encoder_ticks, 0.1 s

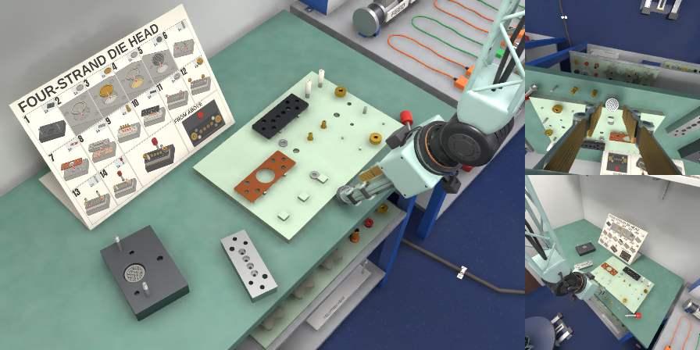R joints 33 41 136 -39 -27 4, 640 -283 76, 49 2 -87, -4 100 0, 52. Torso joints 148. Camera 294 377 1041, 42 -44 -79, -72 -69 0
2426,2514,3595,1604,1739,2093,52,148

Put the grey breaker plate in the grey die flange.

2424,2518,3594,1615,1740,2084,52,148
